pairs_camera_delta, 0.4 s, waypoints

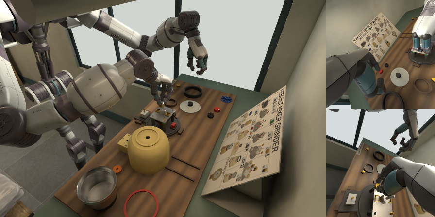R -9 -40 852, 1 79 61, 74 -42 52, 5, tips 21 46 153, 33 70 155, 9 71 155. L 166 -186 930, 1 78 62, -50 -53 68, 13, tips 24 -35 133, 26 -82 136, 9 -55 92. Base. Camera 629, -2 -78 -62

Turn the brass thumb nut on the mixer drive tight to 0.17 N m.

R: position x=+2 y=+5 z=+4 rotation rx=+0.0 ry=-24.2 rz=-18.9 grip=+1 thumb thumb_x=+0 thumb_y=-1 thumb_z=+0 index index_x=+0 index_y=+0 index_z=+0 | L: position x=+0 y=+0 z=+0 rotation rx=+0.0 ry=-0.2 rz=-0.1 grip=+1 thumb thumb_x=+0 thumb_y=+0 thumb_z=+0 index index_x=+0 index_y=-1 index_z=+0 middle middle_x=+0 middle_y=+0 middle_z=+0 | base forward=+0 left=-1 turn_left=-0.1
